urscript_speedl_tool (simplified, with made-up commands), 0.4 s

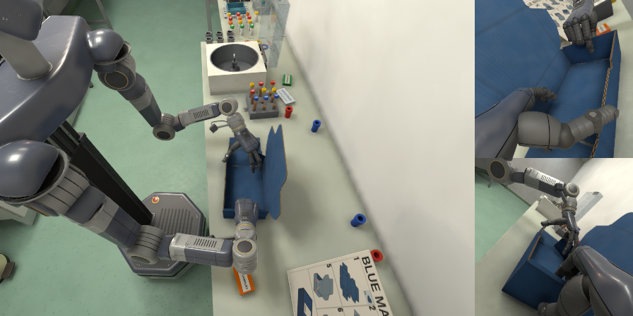R 12 788 318, 2 92 40, 4 -40 92, 20, tips 15 11 125, 18 45 123, 7 47 62, -10 43 56, -21 42 51. L 33 798 536, 3 98 -20, -66 16 73, 86, tips 101 -11 85, 33 -106 122, 9 -119 121, -10 -41 66, -21 -39 60. Base. Camera 838, 0 82 57, 100 0 0

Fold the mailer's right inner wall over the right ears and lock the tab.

right: speedl(in_tool([0.001, -0.002, -0.001, 0.00, 0.00, 0.00]), a=5)
right: rq_move(255)
right: set_thumb([0.000, 0.031, -0.001])
right: set_index([-0.001, 0.008, 0.004])
right: set_middle([0.000, -0.004, 0.016])
right: set_ring([0.000, -0.003, 0.013])
right: set_little([-0.001, -0.004, 0.011])
left: speedl(in_tool([0.001, 0.000, 0.000, 0.00, 0.00, 0.00]), a=5)
left: rq_move(30)
left: set_thumb([0.009, -0.005, -0.011])
left: set_index([0.000, 0.000, 0.000])
left: set_middle([0.000, 0.000, 0.000])
left: set_ring([0.000, 0.000, 0.000])
left: set_little([0.000, 0.000, 0.000])
set_base([0.000, 0.000, 0.000])
